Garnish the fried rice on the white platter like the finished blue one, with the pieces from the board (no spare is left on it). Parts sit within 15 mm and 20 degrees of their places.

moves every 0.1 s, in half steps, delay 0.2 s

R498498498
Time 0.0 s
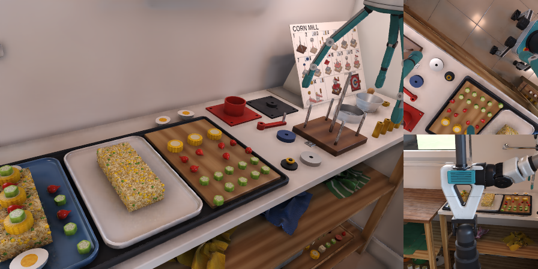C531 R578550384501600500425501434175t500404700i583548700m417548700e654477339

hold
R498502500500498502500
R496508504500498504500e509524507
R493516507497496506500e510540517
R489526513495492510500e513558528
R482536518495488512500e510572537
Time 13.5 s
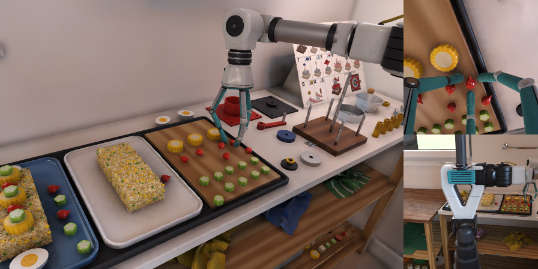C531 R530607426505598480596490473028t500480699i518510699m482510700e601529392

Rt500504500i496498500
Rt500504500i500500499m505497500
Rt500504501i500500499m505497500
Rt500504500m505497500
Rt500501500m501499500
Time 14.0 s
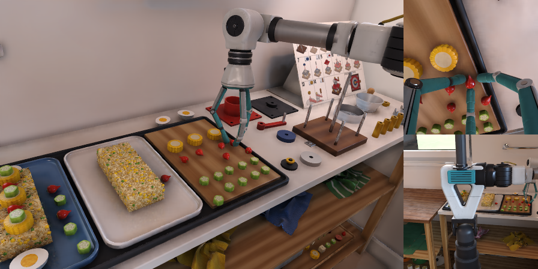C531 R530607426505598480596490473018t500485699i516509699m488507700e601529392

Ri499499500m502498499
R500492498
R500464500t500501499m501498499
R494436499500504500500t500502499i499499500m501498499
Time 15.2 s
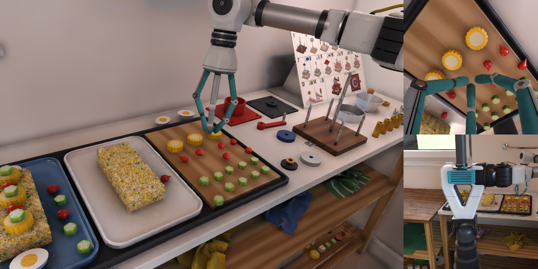C531 R507595416492598481570492429006t500491699i511507700m496503700e593527394

R439516465t500505500i495497500
R477504486498518502500i495497500
Ri495497499
Rt500504498i497499498m503497498
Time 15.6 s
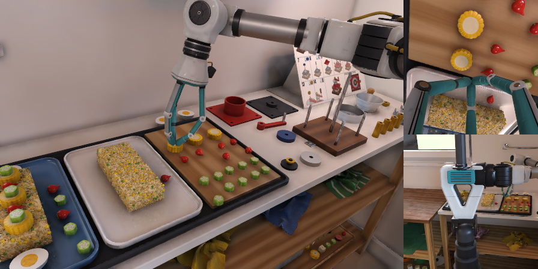C531 R490599407482597481539489409000t500494700i507504700m496503701e588530394

Ri498499498
Ri497499499
Rt500504499i496498499m504496498
R516492498510494499500t500501499i498499499m501498498
R536484498524488497500t500493499i505503499m494502499
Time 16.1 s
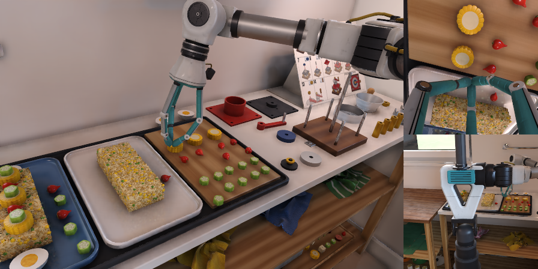C531 R489599407481596481537489408000t500495700i507504700m496504701e588531394

R562482501541480494500t500487499i510506499m488506499
R582486501551474491500t500486500i511506500m487506500
R584498501551474489500
R572506502545476489500
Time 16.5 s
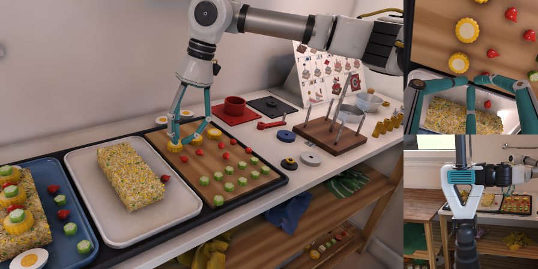C531 R495597408484598493543501410016t500485699i513508699m488507699e592529394

R550508499531482491500
hold
hold
R502498498
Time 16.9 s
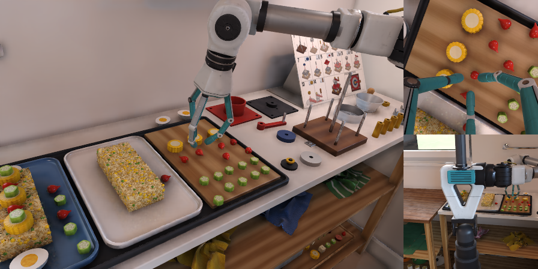C531 R507598410488598515554519418028t500479700i518510699m482510700e603525392

R500498498502500500500
hold
hold
hold
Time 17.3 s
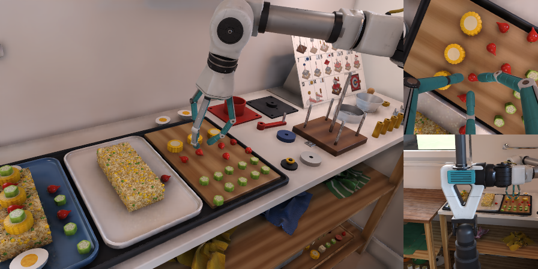C531 R508598410489598516555520419028t500479700i518510699m482510700e604525391

R498522500500498500500
R498542502500494500500
R498552502
R498542502
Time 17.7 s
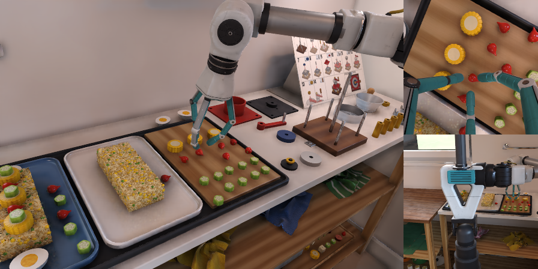C531 R507600410488598517556520419028t500479700i518510699m482510700e604525391

R498524500
hold
hold
hold
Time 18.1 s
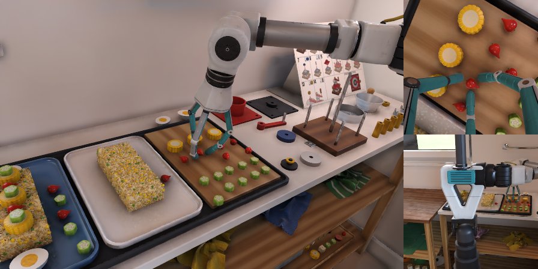C531 R507607411488598516557520421028t500479700i518510699m482510700e604528391

Rt500505500i496498500m504498500
hold
Rt500505500i496498500m504498500
Rt500505500i496498500m504498500
Rt500505500i496498500m504498500
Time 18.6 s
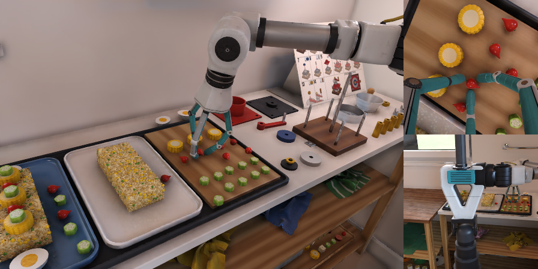C531 R507607411488598516557520421022t500483700i515509699m485508699e604528391

Rt500505500i496498500m504498500
Rt500502499i498499499m502499499
hold
R500486496
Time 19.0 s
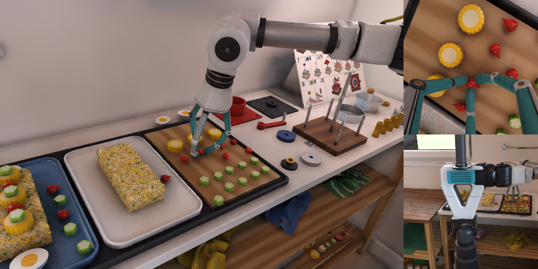C531 R507607411488598516557520421014t500488700i512507700m488507700e604528391

R503464494
R495448491498486500500
R479450490496464498500
R461462488494436497500
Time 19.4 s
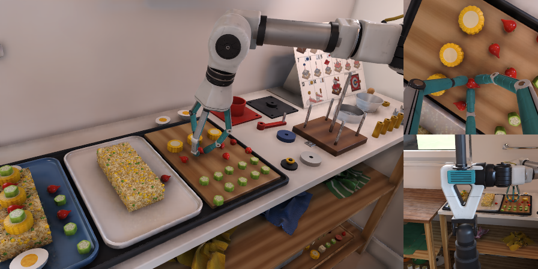C531 R507604411488598516558520421014t500488699i512507699m488507699e604528391

R443478484494414499500e461498510
R433488483494402501500e459504510
R430496481495396506500e453508509
R428502480497392510500
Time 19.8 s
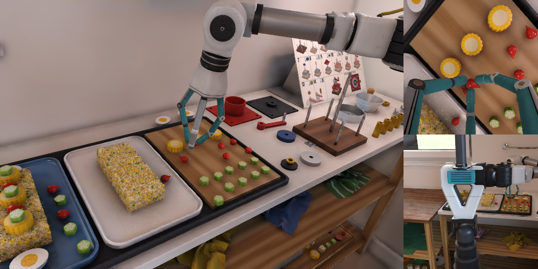C531 R501599409485599509581517444014t500488699i512507699m488507699e601526392

R428508480497392512500
R430514481498392516500
R430520481500394520500
R438526481502402520500
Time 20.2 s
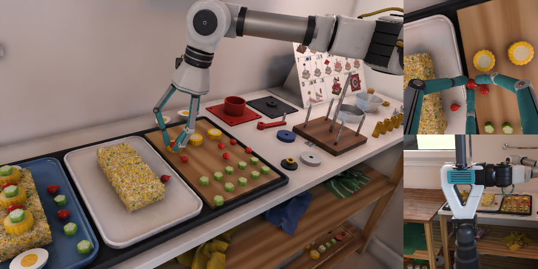C531 R489600405480598496598520497014t500488699i512507699m488507699e593528394

R449526485504416521500
R465528488504438517500
R479530492
R490526495501484506500
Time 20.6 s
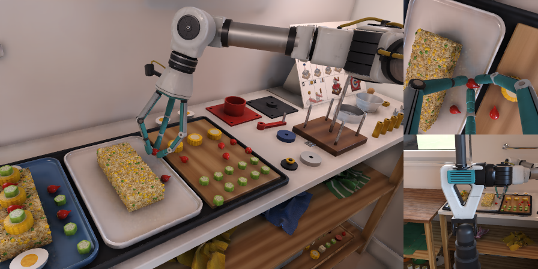C531 R479604402475596484584530545014t500488699i512507699m488507699e585533394

hold
R498506496
hold
hold
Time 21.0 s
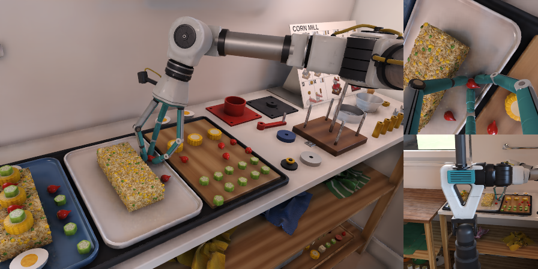C531 R477608401474595482578532554014t500488699i512507699m488507699e583536393

hold
hold
hold
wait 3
Rt500501500i499500500m501500500
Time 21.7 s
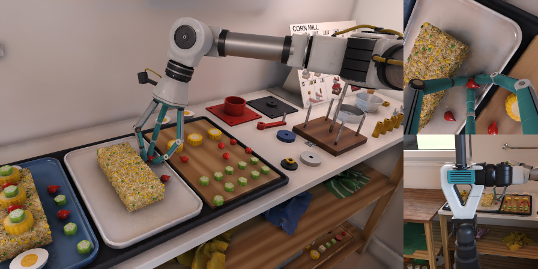C531 R477608401473595482577532554014t500488699i513507699m488507699e583536393

Rt500501500i500501500m500500501
Rt500499500i501501500m499501500
R500500498t500498500i502501500m498501500
Rt500497500i502501500m497502500
Ri503502500m497502500
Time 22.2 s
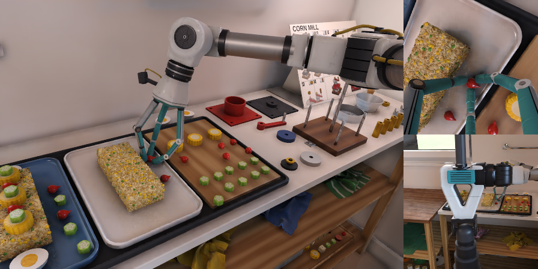C531 R477608401473595482577532554015t500487700i513507699m488507699e583536393

R500498498
Ri503502501m497502501
R502486498i503502501m497502501
R506464501
